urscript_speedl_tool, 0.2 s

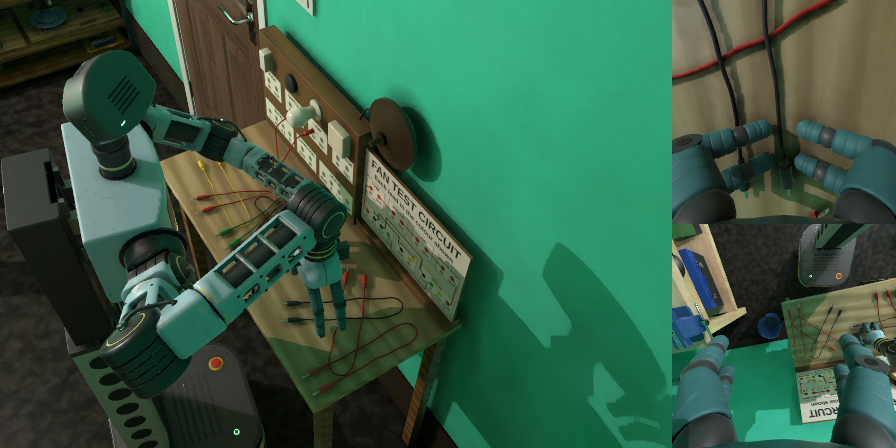R -15 946 618, 0 100 0, -37 0 93, 112, tips 19 -66 131, 19 66 131, -19 66 131, -19 -66 131. L -37 1386 1041, -4 100 7, 88 0 47, 20, tips 19 18 109, 19 -18 109, -19 -18 109, -19 18 109. Base. Camera 1382, 1 77 63, 100 -2 0

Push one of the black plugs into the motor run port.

speedl(in_tool([0.000, 0.000, 0.000, 0.00, 0.00, 0.00]), a=5) # right
rq_move(0) # right
set_thumb([0.000, 0.000, 0.000]) # right
set_index([0.000, 0.000, 0.000]) # right
set_middle([0.000, 0.000, 0.000]) # right
set_ring([0.000, 0.000, 0.000]) # right
speedl(in_tool([0.000, 0.001, 0.006, 0.00, 0.00, 0.00]), a=5) # left
rq_move(212) # left
set_thumb([0.000, 0.000, 0.000]) # left
set_index([0.000, -0.004, 0.005]) # left
set_middle([0.000, -0.004, 0.005]) # left
set_ring([0.000, 0.004, 0.005]) # left
set_base([0.000, 0.000, 0.00])
